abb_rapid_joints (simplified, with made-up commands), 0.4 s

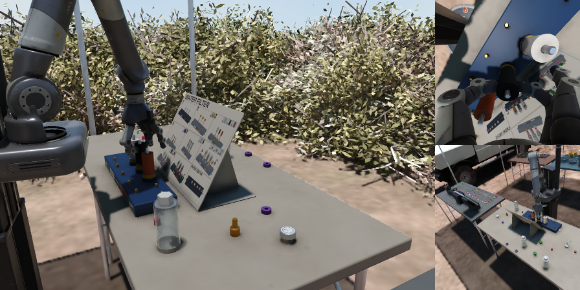R joints -14 16 28 139 -24 31 2, 326 227 123, 0 1 -100, 70 71 1, 31, tips 0 -28 157, 30 95 177, 0 26 160, -30 94 176. Torso joints 854. Base. Camera 256 -973 518, 27 91 -31, 96 -29 -2
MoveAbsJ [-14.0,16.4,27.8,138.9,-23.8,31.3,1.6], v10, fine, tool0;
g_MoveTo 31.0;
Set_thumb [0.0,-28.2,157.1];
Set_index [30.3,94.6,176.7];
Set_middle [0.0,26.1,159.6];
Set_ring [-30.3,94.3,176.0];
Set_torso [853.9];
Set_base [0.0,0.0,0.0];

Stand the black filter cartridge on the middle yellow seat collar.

MoveAbsJ [-14.7,17.5,27.2,139.1,-25.1,29.7,3.7], v30, fine, tool0;
g_MoveTo 16.3;
Set_thumb [0.0,-14.1,151.0];
Set_index [30.3,94.5,176.8];
Set_middle [0.0,1.2,146.6];
Set_ring [-30.3,94.4,175.9];
